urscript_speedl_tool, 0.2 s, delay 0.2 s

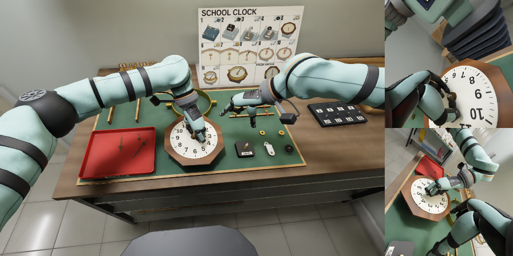R 135 388 312, 0 100 0, -91 0 42, 60, tips 13 -11 103, 13 87 105, 5 36 62. L 13 454 291, 1 100 0, -62 1 78, 9, tips 14 -24 90, 15 -55 91, 5 -36 62. Base. Head -5 46. Camera 520, 1 81 58, 100 -1 0

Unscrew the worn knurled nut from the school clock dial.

speedl(in_tool([0.000, -0.002, 0.000, 0.00, 0.00, 0.00]), a=5) # right
rq_move(66) # right
set_thumb([0.000, 0.000, 0.000]) # right
set_index([0.000, 0.000, 0.000]) # right
set_middle([0.000, 0.000, 0.000]) # right
speedl(in_tool([-0.001, 0.002, 0.000, -0.02, -0.02, 0.01]), a=5) # left
rq_move(234) # left
set_thumb([-0.002, 0.008, 0.003]) # left
set_index([0.000, 0.000, 0.000]) # left
set_middle([0.000, 0.000, 0.000]) # left
set_base([0.000, 0.000, 0.00])
set_head([0.00, 0.00])
